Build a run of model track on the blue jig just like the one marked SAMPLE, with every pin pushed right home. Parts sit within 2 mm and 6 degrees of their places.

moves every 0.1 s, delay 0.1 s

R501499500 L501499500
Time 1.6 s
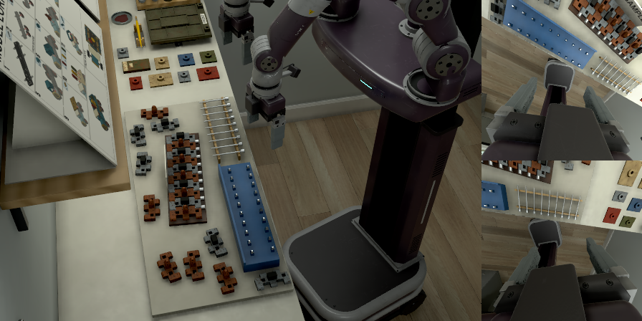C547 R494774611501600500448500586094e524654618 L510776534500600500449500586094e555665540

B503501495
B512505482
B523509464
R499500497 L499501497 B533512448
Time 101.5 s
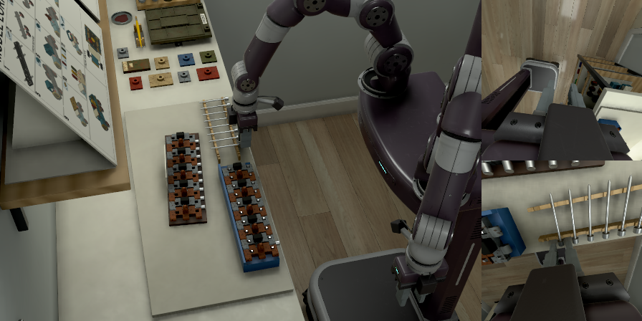C547 R499826576500600500479500598018e536709583 L584800435500600500402500480030e601687475

R501503500500500500482
hold
hold
hold
R501498501
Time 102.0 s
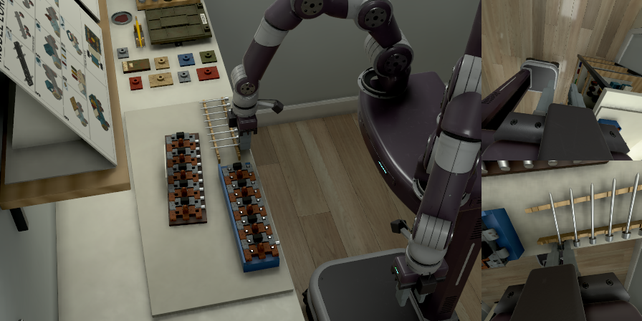C547 R499828576500600500479500598011e535711582 L584800435500600500402500480030e601687475

R502494501
R505491502
R517490502
R531492502
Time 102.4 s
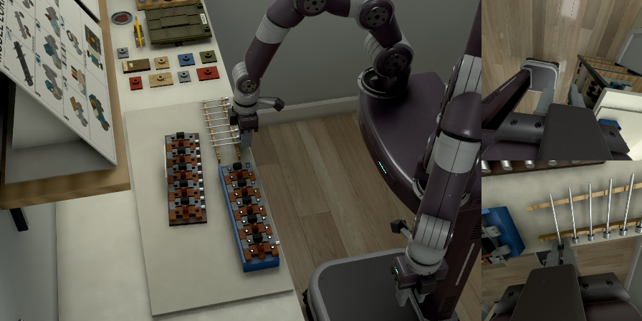C547 R501825576500600500479500598011e536709583 L584800435500600500402500480030e601687475

R548495494
R559498482
R556500465
R545500451499500499500
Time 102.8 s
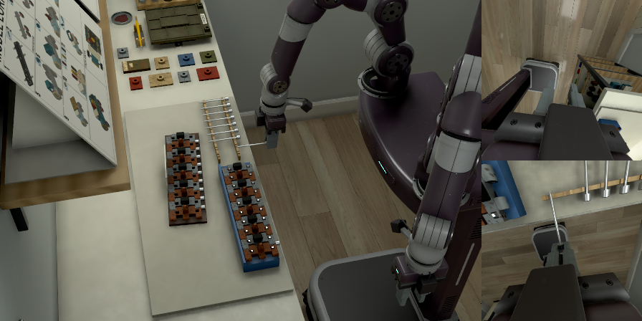C547 R521824572499600501479499598011e546703580 L584800435500600500402500480030e601687475

R531500442
R521500438
R516500436
R514499435498501499500
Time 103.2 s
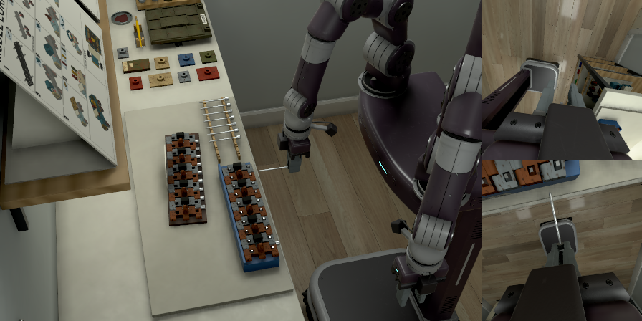C547 R532824548499600502479498598011e554702566 L584800435500600500402500480030e601687475

R514499435
R514499435
R514500436
R513499439
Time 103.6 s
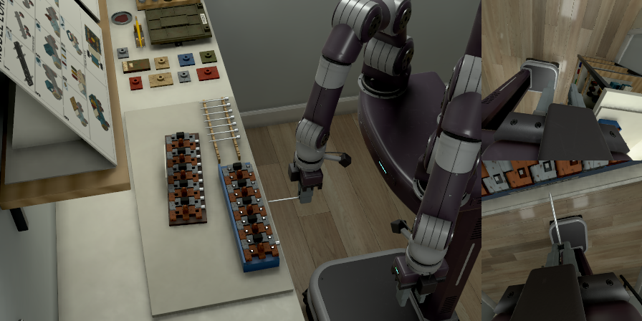C547 R538824521499600501480498598011e559706552 L584800435500600500402500480030e601687475

R511499449
R508499461
R503500476
R498499488
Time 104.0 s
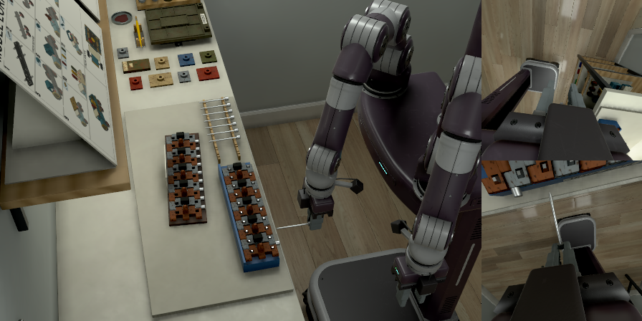C547 R542824502499600501480499598011e563712541 L584800435500600500402500480030e601687475

R495499496
R496499499
R498499500
hold
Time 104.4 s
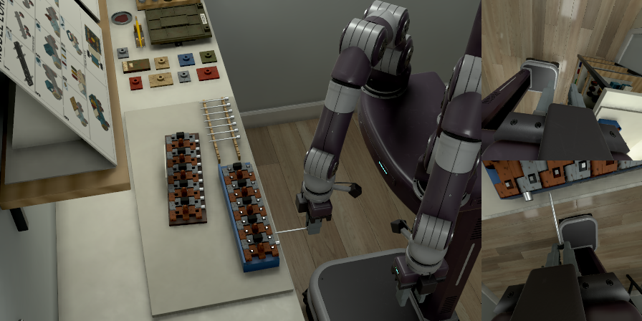C547 R541824500500600500480500598011e562713540 L584800435500600500402500480030e601687475

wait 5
R498500501500499500500
R496500500500498500500
R495499500
R496499500
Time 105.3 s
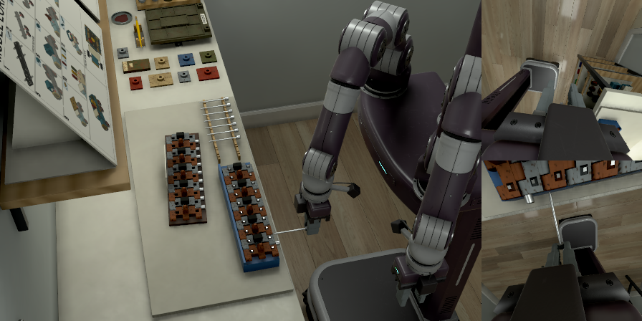C547 R540824500500600500478500598011e561713540 L584800435500600500402500480030e601687475

hold
hold
hold
hold
hold
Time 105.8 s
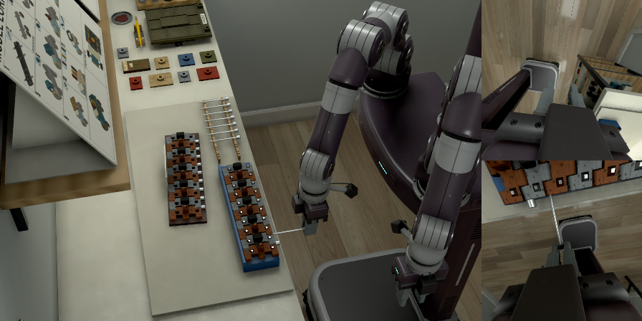C547 R538824500500600500478500598011e561714539 L584800435500600500402500480030e601687475

R496499500
R491499499
R483499498
R477499497
R473499496
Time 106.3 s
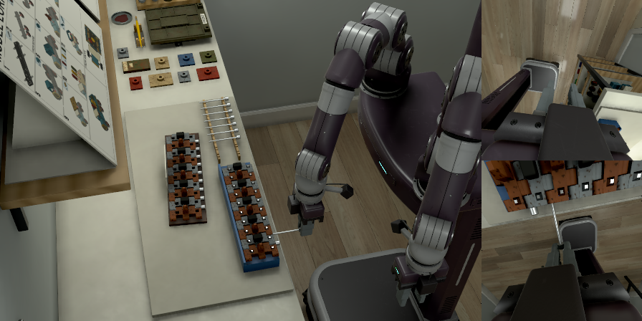C547 R535824499500600500478500598011e559715539 L584800435500600500402500480030e601687475

R472499495
R474499495
R478499497
R486499498
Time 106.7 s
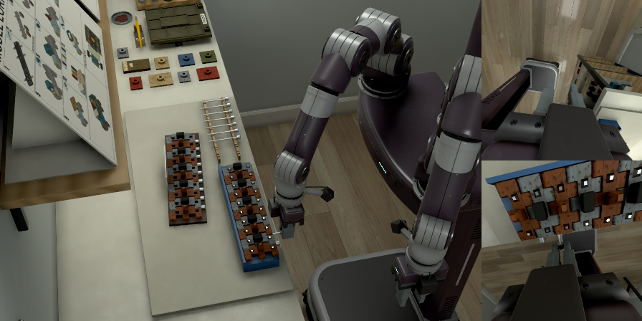C547 R524824496500600501478500598011e553720539 L584800435500600500402500480030e601687475

R493499499
R498499500
R498499500499500501510
R498499500499500501507
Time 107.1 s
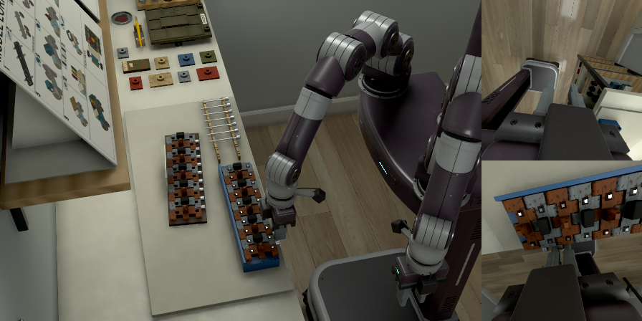C547 R520824496501600501478499598011e551722538 L585800435500600500402500480030e601687475

hold
hold
R500498500
R503491501
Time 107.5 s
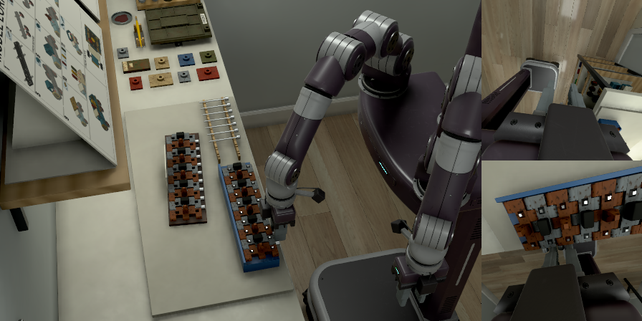C547 R520824496500600500478500598018e551721538 L585800435500600500402500480030e601687475

R507483503
R509481507
R506483513
R498489527
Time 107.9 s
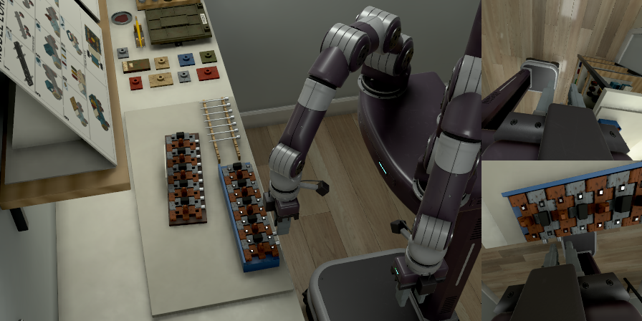C547 R522818497499600500478500598018e553717540 L584800435500600500402500480030e601687475

R490496542
R484499557
R482500567
R482499570
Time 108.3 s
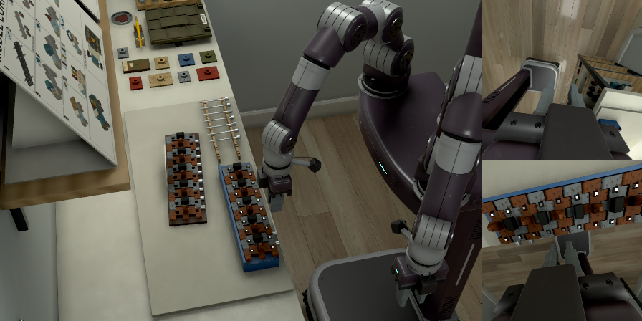C547 R517816515500600499478501598018e551710549 L584800435500600500402500480030e601687475

R481499572
R481499572
R481500571
R481500572
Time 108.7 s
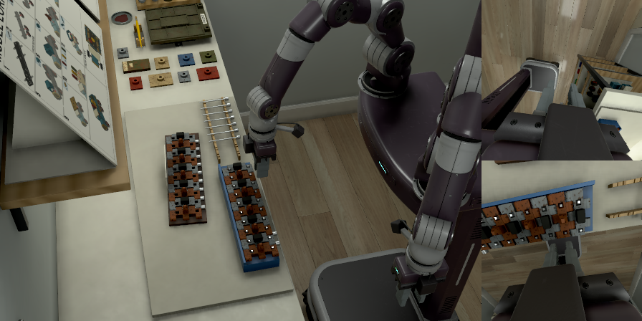C547 R509816544500600498478502598018e547705565 L584800435500600500402500480030e601688475

R481501571
R482504569502501500500
R484508563
R488514547
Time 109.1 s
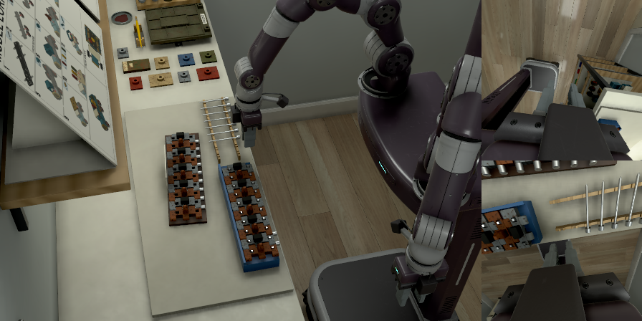C547 R501817572501600498479502598018e542704580 L584800435500600500402500480030e601688474

R492517530
R496511515
hold
R501500501501500501500
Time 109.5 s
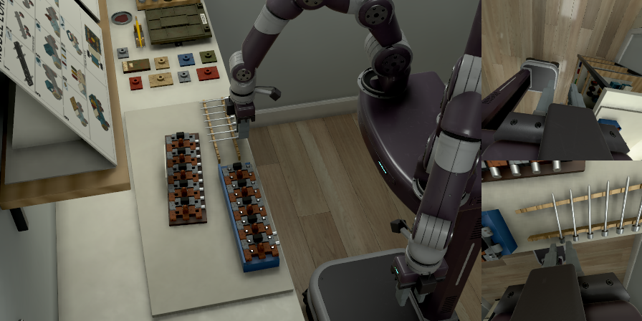C547 R498823582501600499479501598018e537708587 L584800435500600500402500480030e601688475

hold
hold
hold
hold
R500501502
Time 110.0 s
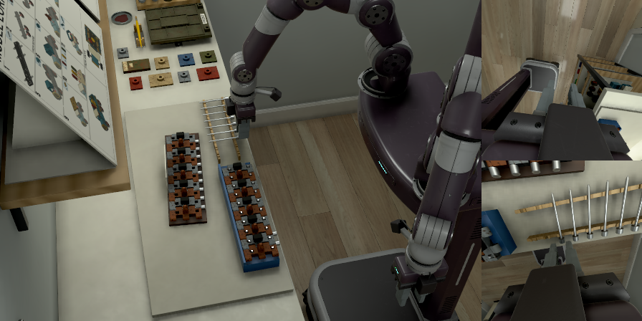C547 R498823582500600500479500598018e537708587 L584800435500600500402500480030e601687475

R500504503
R500510502
R501514501
R501510500
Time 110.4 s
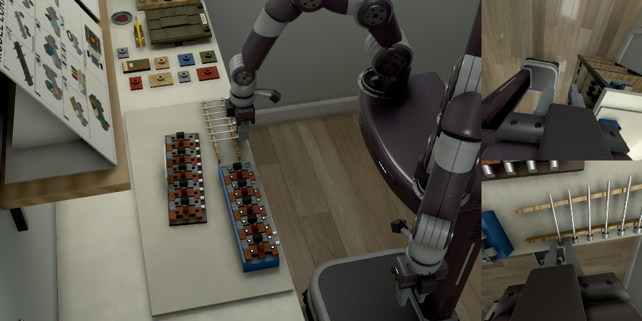C547 R498826583500600500479500598018e536709587 L584800435500600500402500480030e601687475

R501503501500500500482
R501499501
hold
hold
R501498500
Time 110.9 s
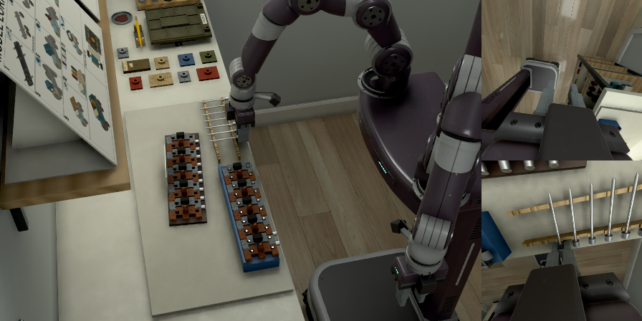C547 R498828583500600500479500598011e534711587 L584800435500600500402500480030e601687475

R502494501
R505491500
R518490496
R533492490
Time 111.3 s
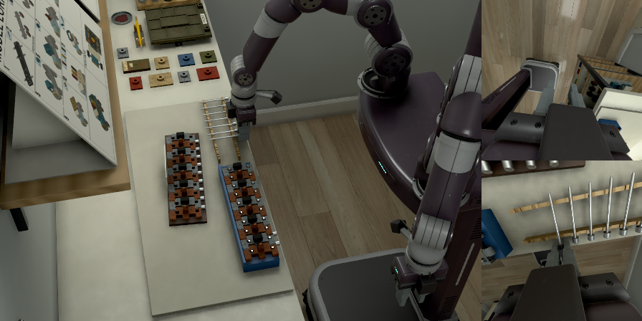C547 R499825583500600500479500598011e536709587 L584800435500600500402500480030e601687475

R552495476e522481484 Le500501500
R563498462
R559499449
R548500441
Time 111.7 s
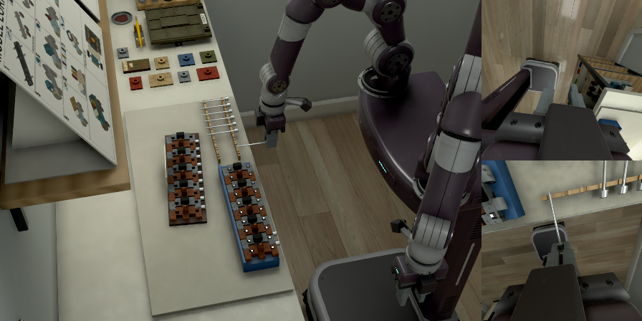C547 R521824571499600501479499598011e545702580 L584800435500600500402500480030e601688475

R533500435498500499500
R522500433
R517499431
R515499430
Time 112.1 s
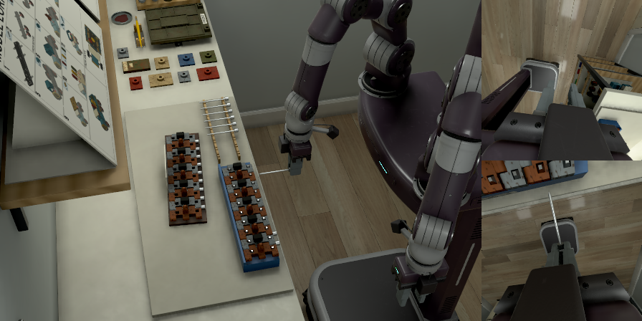C547 R533824545499600501479498598011e554702564 L584800435500600500402500480030e601688475

R515500432
R514499434
R512499444
R509499456
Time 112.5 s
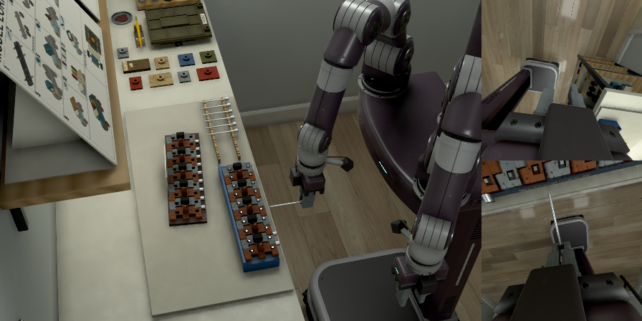C547 R539824518499600501479498598011e559706549 L584800435500600500402500480030e601688475

R503500473
R498499486
R496500496
R497499499
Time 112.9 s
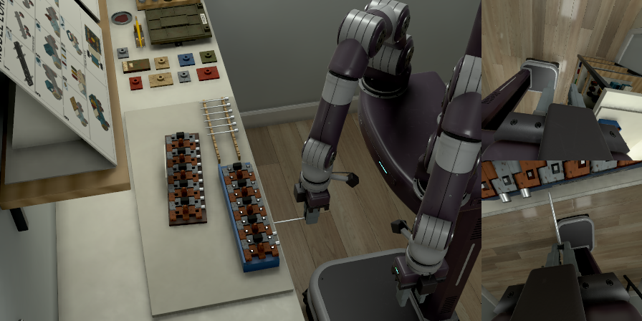C547 R540824508500600500479500598011e561710543 L584800435500600500402500480030e601688475

R498499500
hold
hold
hold
hold
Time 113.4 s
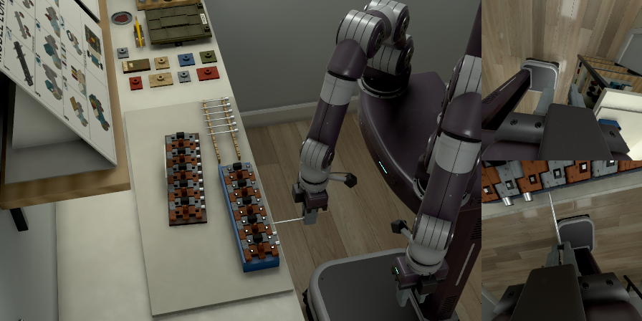C547 R539824508500600500479500598011e561710543 L584800435500600500402500480030e601688475

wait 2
R498500500
R496500500
R495500500
R496499500
R498499501
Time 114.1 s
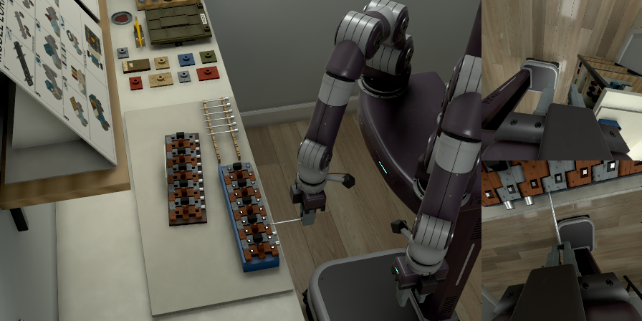C547 R538824507500600500479500598011e560711543 L584800435500600500402500480030e601688475

hold
hold
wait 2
R496499500
R491499499
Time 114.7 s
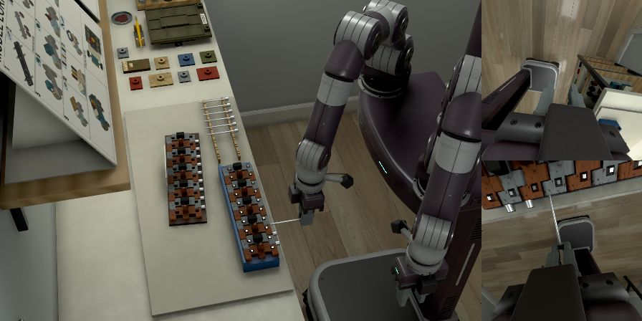C547 R537824507500600500479500598011e559711543 L584800435500600500402500480030e601688475

R484499498
R477499496
R473499496
R472500495
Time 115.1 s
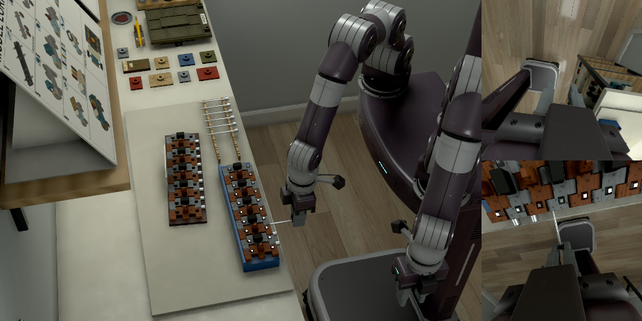C547 R531824506500600500479500598011e556713543 L584800435500600500402500480030e601688475

R474500496
R478499496
R486499498
R492499499
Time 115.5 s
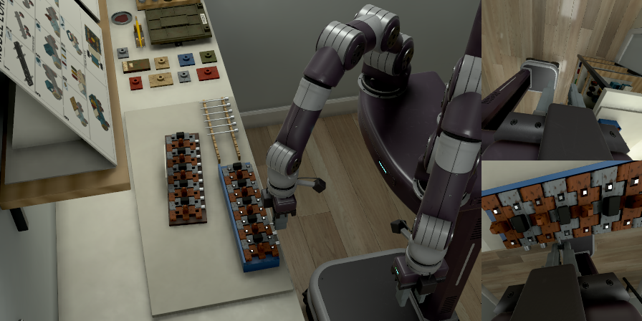C547 R520824504500600500479500598011e550717542 L584800435500600500402500480030e601688475

hold
R497499500500500501510
R497499500500500501507
hold
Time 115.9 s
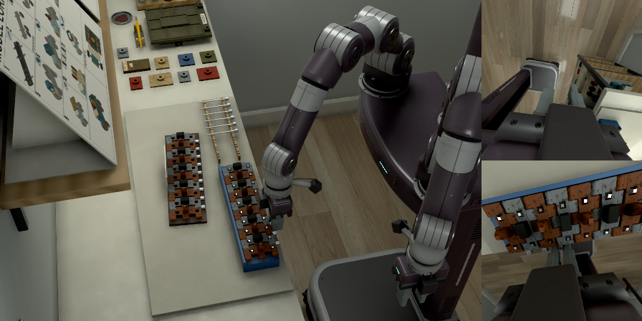C547 R518824503500600500479500598021e549718542 L585800435500600500402500480030e601688475

R499499501
R500497501
R503491502
R507484503
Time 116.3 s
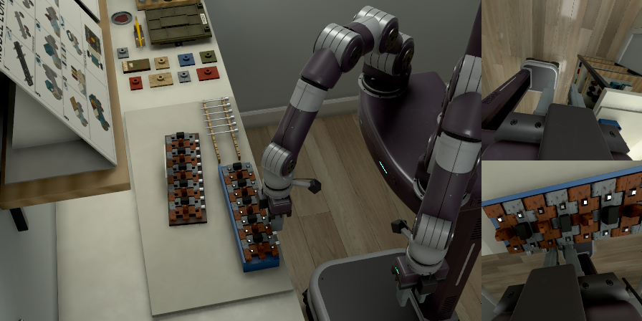C547 R518824503500600501479499598018e549718542 L585800435500600500402500480030e601688475

R509481506
R506483512
R498489526
R490495542
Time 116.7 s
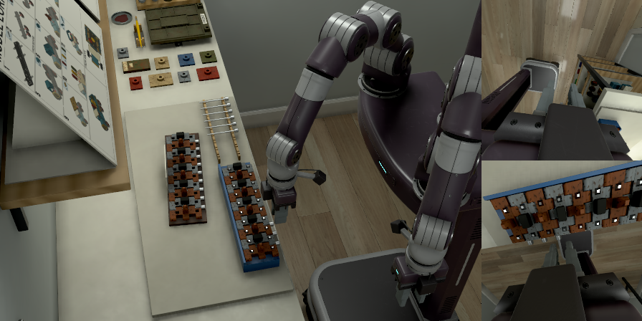C547 R520817505499600500479500598018e552712545 L584800435500600500402500480030e601688475

R485499557
R483500566
R482500570
R481499571
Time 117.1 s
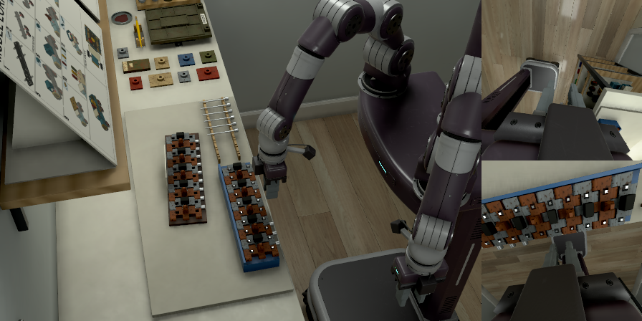C547 R515816526500600499479500598018e549706557 L584800435500600500402500480030e601688475

R481499571
R482499570
R482500572
R481500571
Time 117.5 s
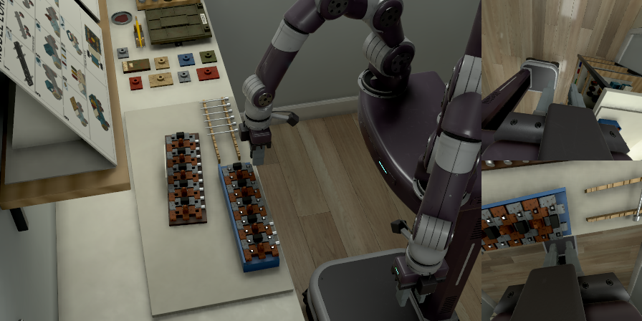C547 R507816555500600499479501598018e544703572 L584800435500600500402500480030e601688475

R482504568
R484509561
R488515546
R493517530
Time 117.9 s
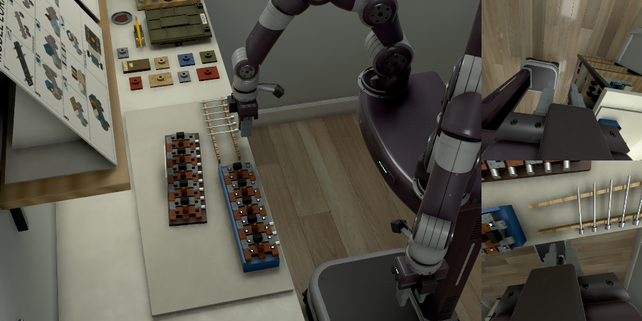C547 R499818581500600498479502598018e539704587 L584800435500600500402500480030e601688475

R497511515
hold
hold
R501500500
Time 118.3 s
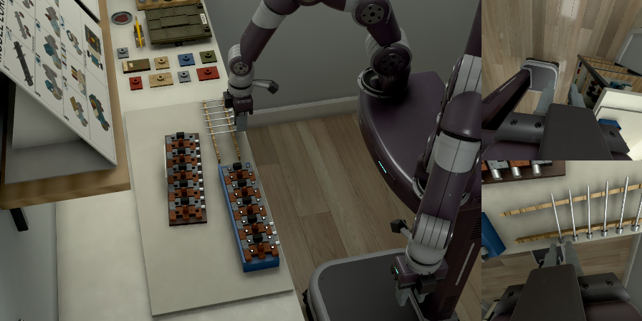C547 R497823589500600499479501598018e536707591 L584800435500600500402500480030e601688475

hold
hold
hold
R501501502
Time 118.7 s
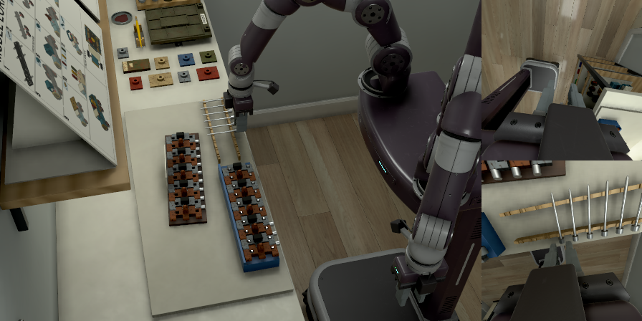C547 R497823589500600500479500598018e536708591 L584800435500600500402500480030e601688475

R500504502
R500510502
R500514501
R500510501
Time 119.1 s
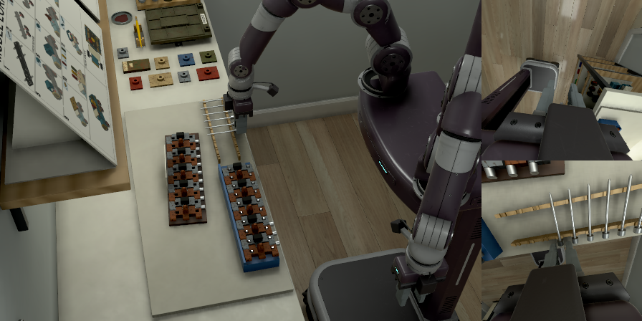C547 R497826590500600500479500598018e534709591 L584800435500600500402500480030e601688475

R501503500500500500482
hold
hold
hold
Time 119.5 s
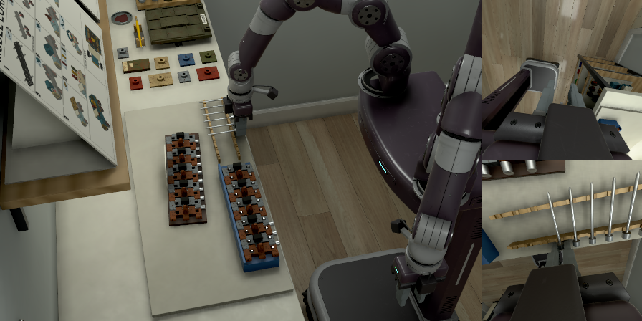C547 R497828590500600500479500598011e533711591 L584800435500600500402500480030e601688475

hold
R501495501
R505490500
R518489496
R534491489
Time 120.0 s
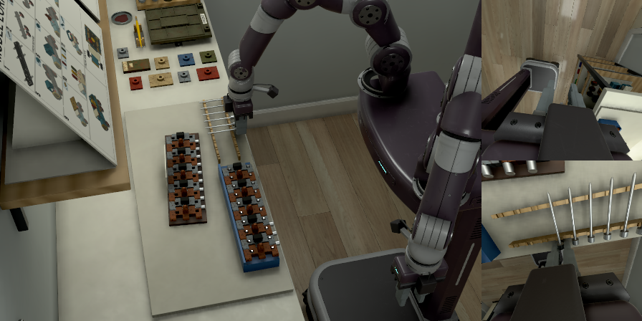C547 R497826590500600500479500598011e534710591 L584800435500600500402500480030e601688475

R552494476
R563497463
R560499450
R547500442
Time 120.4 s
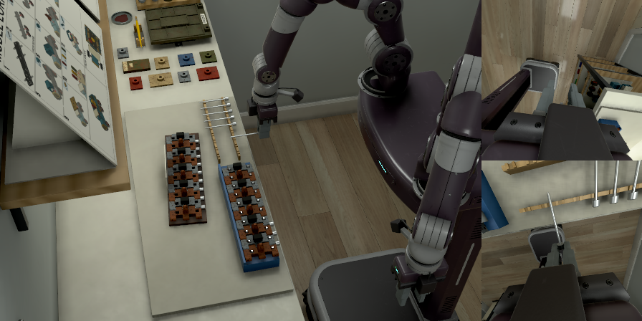C547 R516823580499600501479499598011e544702585 L584800435500600500402500480030e601688475

R533500436
R522500433
R516500431
R515500432
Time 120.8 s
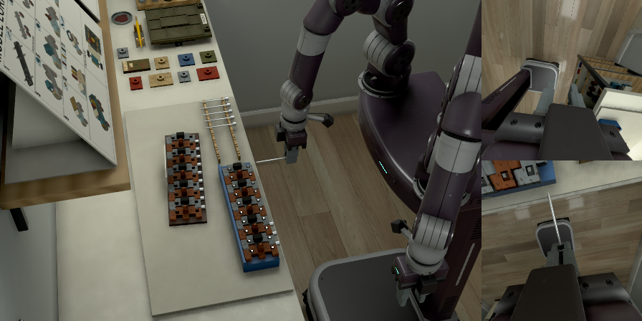C547 R531823556499600502479498598011e553701568 L584800435500600500402500480030e601688475

R516500433
R515499434
R512499443
R509499457
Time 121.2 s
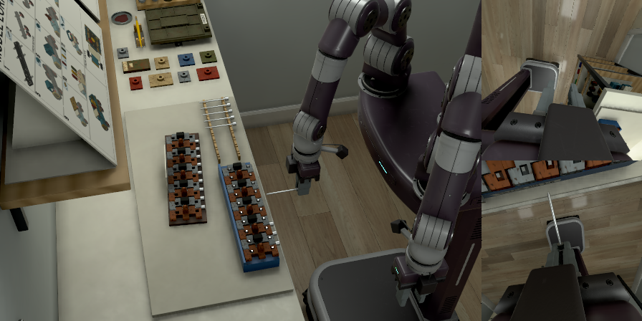C547 R537824528499600502479498598011e558705553 L584800435500600500402500480030e601688475

R503499473
R498500487498500500500
R495500495
R496499499
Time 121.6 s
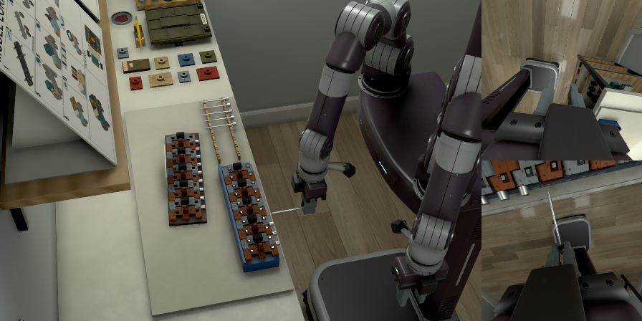C547 R539824516500600501479499598011e560708547 L584800435500600500402500480030e601688475

R498499500
hold
hold
hold
